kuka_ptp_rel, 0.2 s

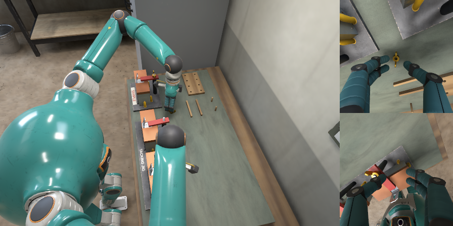R joints 134 70 -78 121 -62 90 17, 387 -120 164, 0 1 -100, -43 -90 -1, 42, tips 0 -31 146, 12 29 146, -12 29 147. L joints 135 88 -107 119 -71 75 120, 439 261 61, -2 -5 -100, 38 93 -6, 30, tips 0 24 145, 12 -23 147, -12 -23 147. Torso joints 388. Base. Camera 350 -397 854, 8 61 -79, 99 -11 1

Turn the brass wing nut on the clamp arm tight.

R: PTP_REL {A1 0.50, A2 -2.27, A3 0.25, A4 0.07, A5 0.21, A6 -0.56, A7 2.38}
R: GRIP(39.1)
R: SET_thumb({thumb_x 0.0, thumb_y 1.0, thumb_z -0.3})
L: PTP_REL {A1 -0.04, A2 -0.09, A3 -0.01, A4 -0.12, A5 0.02, A6 -0.01, A7 -0.04}
L: GRIP(30.0)
